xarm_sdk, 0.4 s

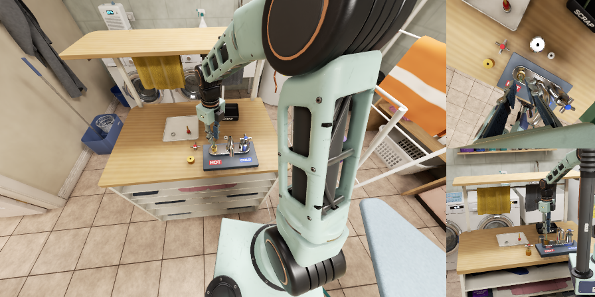R 426 254 142, 0 0 -100, 85 -53 0, 24. Camera -7 146 645, 60 9 -80, 15 -99 0
arm.set_servo_cartesian([426.0, 254.4, 142.2, -180.0, -0.1, 58.0])
arm.set_gripper_position(150)

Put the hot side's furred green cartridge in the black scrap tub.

arm.set_servo_cartesian([426.1, 254.3, 104.5, -180.0, -0.2, 57.9])
